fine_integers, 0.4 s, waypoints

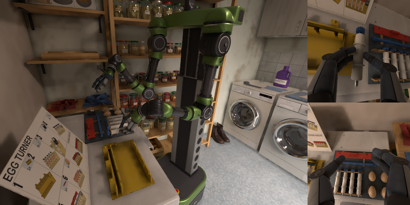R 531 -301 1108, 69 -12 -71, -17 -99 0, 65, tips 0 -42 145, 12 40 147, -12 40 147. L 533 0 948, 58 -38 -72, -30 -92 25, 16, tips 0 17 145, 12 -15 146, -12 -16 147. Base. Camera 879 626 1388, -63 -68 -37, -74 67 2
53051,-30072,110812,28333,-2431,11659,6478,0,-4169,14507,1151,4020,14653,-1152,4019,14653,53334,12,94813,26219,-2869,9386,1604,0,1749,14485,1151,-1480,14619,-1151,-1648,14682,0,0,0

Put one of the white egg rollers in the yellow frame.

53057,-30064,110812,28334,-2436,11652,6526,0,-4238,14554,1151,4049,14655,-1151,4049,14655,56331,6018,92807,26275,-2858,9404,88,0,231,13900,1151,-427,14219,-1151,-296,14183,-7,14,2
